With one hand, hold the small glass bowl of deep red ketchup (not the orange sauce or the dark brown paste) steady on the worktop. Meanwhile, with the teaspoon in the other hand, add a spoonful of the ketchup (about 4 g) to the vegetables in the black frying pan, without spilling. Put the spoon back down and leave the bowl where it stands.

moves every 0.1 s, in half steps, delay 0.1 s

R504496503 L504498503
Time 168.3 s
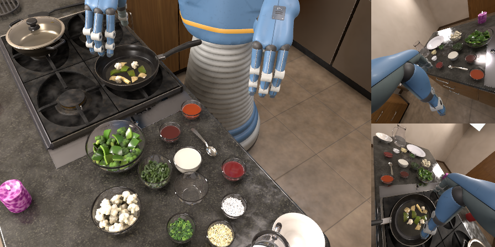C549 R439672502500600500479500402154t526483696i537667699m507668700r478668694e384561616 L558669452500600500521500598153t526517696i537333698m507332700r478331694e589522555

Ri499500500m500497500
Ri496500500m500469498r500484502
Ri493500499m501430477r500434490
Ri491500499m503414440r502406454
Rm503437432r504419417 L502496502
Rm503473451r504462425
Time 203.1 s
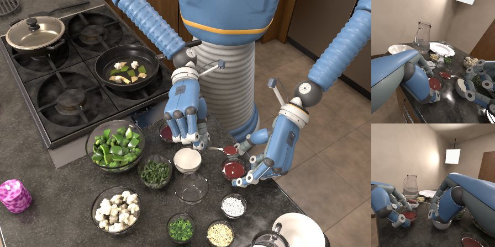C549 R513703402529571436465446424000t531563676i534583679m512571603r481568592e432619534 L541718392428569496495500600045t527474698i527379700m511428601r481431590e651616498

R429476577498496502500
R422484585500494500500e412488555
R418486590502494500500e409490565 Le480512495
R413490593502494500500
R415494596502494500500
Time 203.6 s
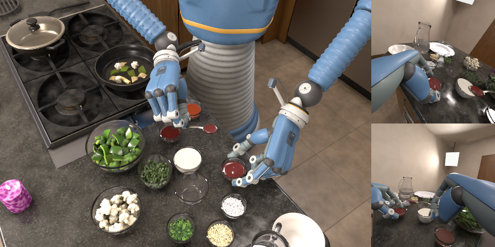C549 R495698421529571436468444424000t531563676i534583679m512571603r481568592e408613549 L541718392428569496495500600045t527474698i527379700m511428601r481431590e651616498

R415492596500494498500 Lt499490499
R415492596502494498500
R415492594502494498500e419498594
R415492594502494500500e422500601
R417494596502494500500e428504605
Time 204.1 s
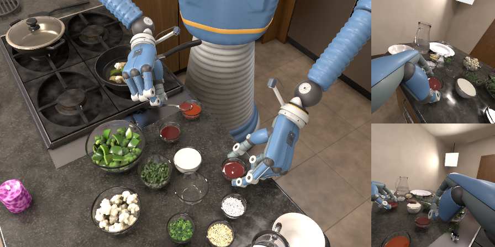C549 R478696440531571437470444423000t531563676i534583679m512571603r481568592e392610565 L540718392428569496495500600045t526474698i527379700m511428601r481431590e651617498

R415494596500494500500e433504610
R417494596e436508619
R415498596502494500500
R417500596502494500500t502509495i501493496r500501499
R417500594502494500500
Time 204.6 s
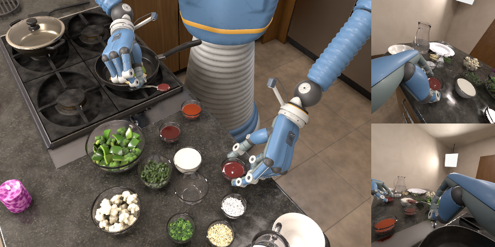C549 R459695461533571438473444422000t531563676i534583679m512571603r481568592e376611592 L540718392428569496495500600045t526474698i527379700m511428601r481431590e651617498

R417500596502494500500
R417498594
R419496592501496504500
R424496589503496508500
R428492583506496515500 Lt502490499
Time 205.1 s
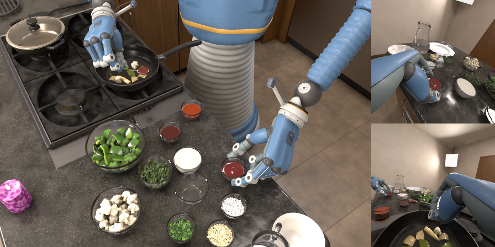C549 R440696482534572439477444421000t531563675i534583679m512571603r481569591e367615627 L540718392428569496495500600045t526474698i527379700m511428601r481431590e651617498

R437488578508496519500t503510495i502492496m500501499r500500499
R447484568507496521500
R458484557507496521500
R472484543504498519500
R482486530504498513500
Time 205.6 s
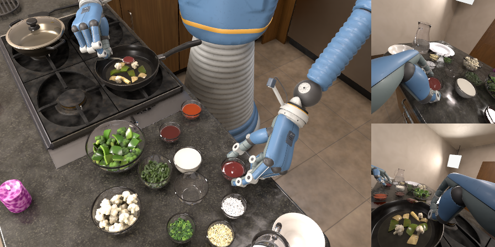C549 R425694498525578444487445418000t532563676i535581678m512572602r481569590e369624657 L540718392428569496495500600045t526474698i527379700m511428601r481431590e651617498

R492490517
hold
R499496504500500502500
hold
hold
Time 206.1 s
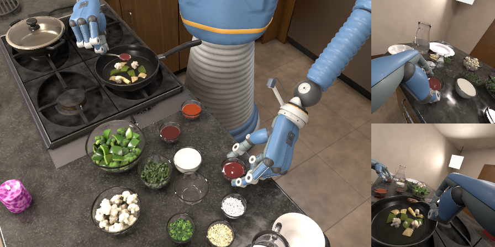C549 R422693501521581445491446416000t532562676i535581678m512572602r481569590e371625663 L540718392428569496494500600045t527474698i527379700m511428601r481431590e651617498

Ri500495498
hold
hold
hold
hold
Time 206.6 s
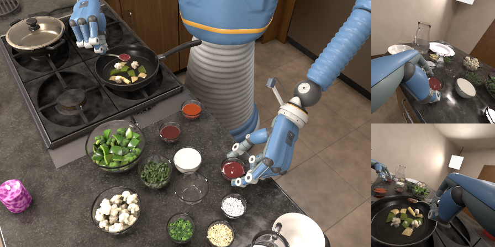C549 R422693502521581445491446417000t531562676i534581678m512572602r481569590e371625663 L540718392428569496494500600045t527474698i527379700m511428601r481431590e650617498

hold
hold
hold
hold
R504492501504502501500
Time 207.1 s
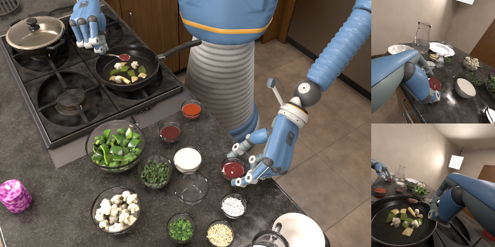C549 R422693502521581445491445417000t531562676i534581678m512572602r481569590e371625663 L540718392428569496494500600045t527474698i527379700m511428601r481431590e651617498

R504490501508506503500
R508488499515510508500
R512488500521512513500
R516486498528514516500
R519486496534516519500
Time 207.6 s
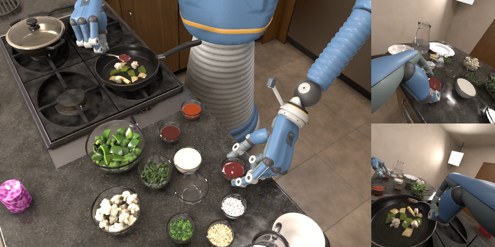C549 R422692501515585450489452413000t531562676i534581678m512572602r481569590e370623660 L540718392428569496494500600045t527474698i527379700m511428601r481431590e651617498

R519486496536518521500t502511493
R521488497536518521500
R519486496536520521500
R517486496538520521500
R517486494538520521500e510438344
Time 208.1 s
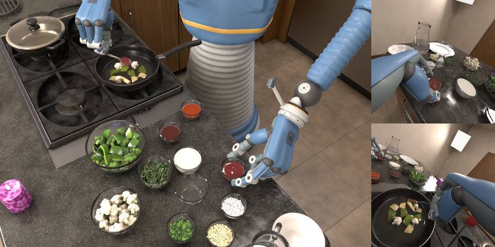C549 R424691502497596473481473406000t531562676i534582678m512572602r481569590e367615639 L540718392428569496494500600045t527474698i527379700m511428601r481431590e651617498

R517488494538520521500
R517486492538520521500
R517486492537518523500
R515486492537518523500
R515488492537520523500
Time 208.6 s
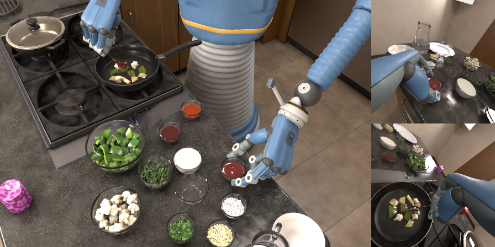C549 R426690502480598503468497405000t531563675i534583680m512572602r481569590e372601607 L540718392428570496494500600045t527474698i527379700m511428601r481431590e651617498

R513490492535520523500
R513490492536520521500t499508497i502490493
R513492494536518521500
R513492494532518520500t500508498e575484387
R511492495526516518500
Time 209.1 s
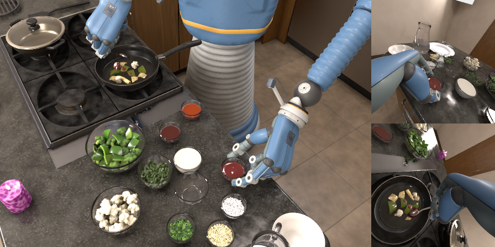C549 R428688502469589534453517413000t530563674i534583679m512572602r481569590e386590580 L540718392428570496494500600045t527474698i527379700m511428601r481431590e651617498

R509494495520512515500
R504496499513506508500
R504496501505502505500i502489494
hold
hold
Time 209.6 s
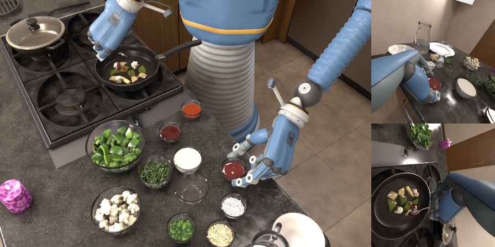C549 R430687502465579550444525421000t530563675i534584679m512572602r481569590e396588566 L541718392428569496494500600045t527474698i527379700m511428601r481431590e651617498

hold
hold
hold
hold
hold
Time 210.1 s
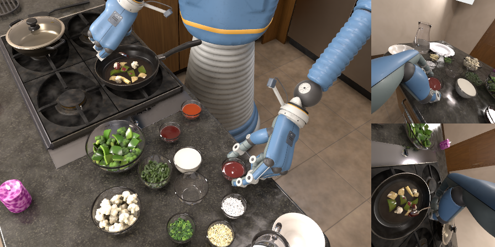C549 R430687502464579550444525421000t530563675i533584680m512572602r481569590e396588566 L541718392428569496494500600045t527474698i527379700m511428601r481431590e651617498

hold
hold
hold
hold
R502498502
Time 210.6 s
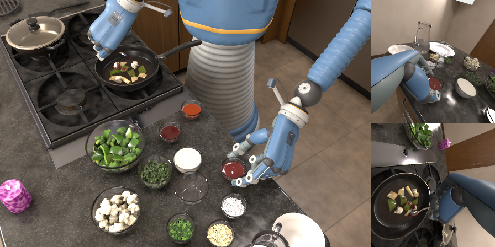C549 R430687502464579550444524421000t530563675i533584680m512572602r481569590e396588566 L540718392428569496494500600045t527474698i527379700m511428601r481431590e651617498

hold
hold
R504494503498502500500
R504488503494504501500e511484493
R506482503486508500500e512472498
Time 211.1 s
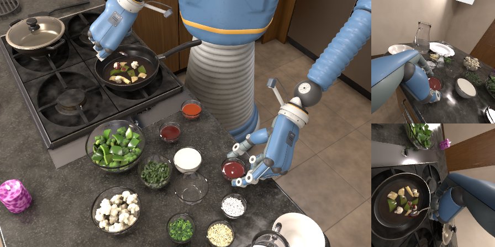C549 R430687502464579550444524421000t530563675i533584680m512572602r481569590e396588566 L540718392428569496494500600045t527474698i527379700m511428601r481431590e651617498

R508476503478512501500e507470505
R510470503472516500500
R509466505470518500500
R510466503467518502500
R512470504466518502500e505478505
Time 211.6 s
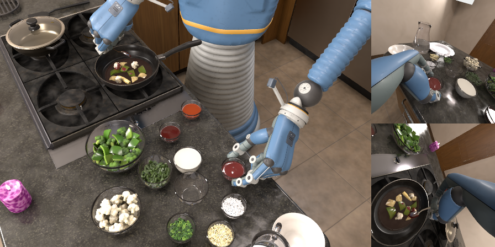C549 R432683501468587538437511423000t530563675i533584680m512572602r481569590e395582570 L541718392428569496495500600045t527474698i527379700m511428601r481431590e651617498

R512474504466518502500e512468502
R512478504467520502500e512472498
R514484504468520500500e519474492
R514488504468520500500e526472487
R514490504467518502500e526474483
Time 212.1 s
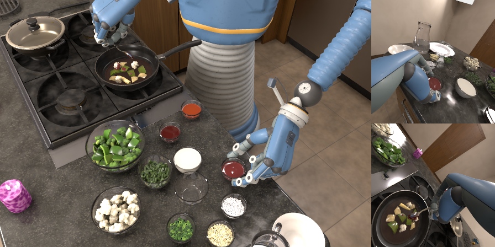C549 R434678500472594517426490434000t530564675i533584680m512572602r481569590e396576573 L540718392428569496495500600045t527474698i527379700m511428601r481431590e651617498

R513490506467518502500e529476480
R513492506467518502500e538472475
R513494506467520502500e544466472
R514492504467520502500e553464467
R514492504469520502500e557464463
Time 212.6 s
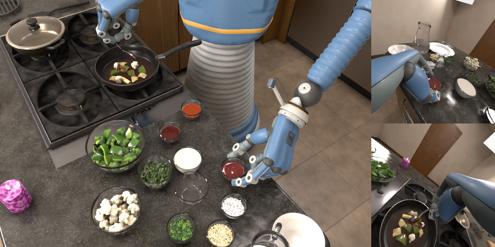C549 R437677500472596495417473450000t530564675i533584680m512572602r481569590e402568570 L540718392428569496495500600045t527474698i527379700m511428601r481431590e651617498

R512492504472518500500e559464465
R511494506476516501500e561466466
R507496505482512502500e552472471
R506496503488508500500e543480477
hold
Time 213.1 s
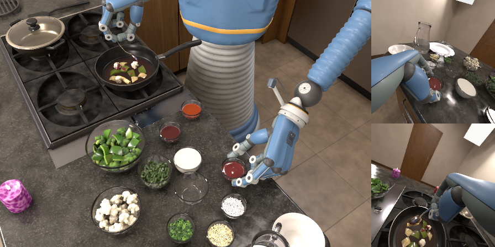C549 R439676499470593477412464469000t530564675i533584680m512572602r481569590e414560564 L541718392428569496494500600045t527474698i527379700m511428601r481431590e651617498

hold
hold
R506498497 Lt500493499i501507499
R514498488500498500500 Lt500498500i500502500
R528502473 Lt500501500i500499500
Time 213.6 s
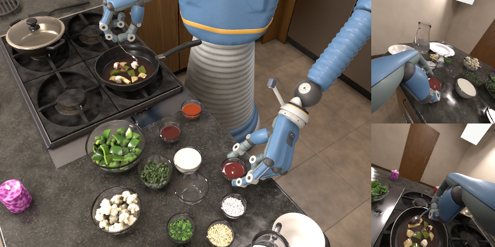C549 R440676499470592476412463471000t530564675i533584680m512572602r481569590e417558563 L541718392428569496494500600045t527474698i527379700m511428601r481431590e651617498

R537504461500496500500 Lt500502500i500498500
R551506446500494500500 Lt500503500i500497500
R561506433500492500500 Lt500504500i500496500
R570508425498492500500 Lt500510500i500489500m500502508r500503507
R573510421498492500500e562530442 Lm500503512r500505510
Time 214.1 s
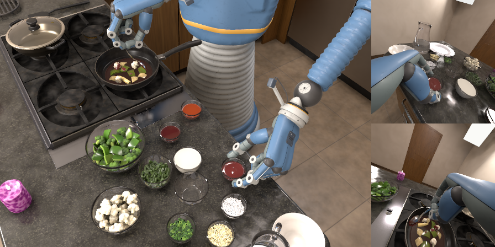C549 R450678487470592475413463468000t530564675i533584680m512572602r481569590e429560553 L541718392428569496494500600051t527479698i526374700m511428601r481431590e651617498

R573510419498492500500e560534445 Lt500506500m500501513r500503512
R573508419498490500500 L503494504t500501500m500500510r500501509
R573510421496490497500 L510488503m500499507r500500506
R575510421496490497500 L520478505r500500504
R575512421496490497500 L532470504m500500502
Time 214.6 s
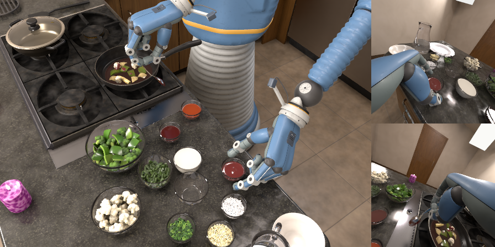C549 R466680470471592475415463463000t530564675i533584680m512572602r481569590e441565544 L541718392428569496494500600062t526486698i526366700m511430617r481435604e652616498

R573514421496490497500 L542464505r500500501
R575516423496490497500 L550460507
R575518423496490497500e558552461 L555454509
R574520425496488499500 L567452513
R572522425496488499500 L577448516
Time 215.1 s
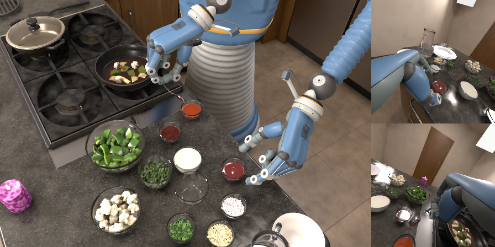C549 R483684451473592473417463458000t530564675i533584680m512572602r481569590e456572535 L551710392428569495494500600062t526485698i526366700m511430619r481435606e659610501

R574522425494488499500 L580446519
R573520423494490497500 L580448519
R570522425494490497500 L564458517
R566522428 L545470512
R560526431496492499500 L521482509
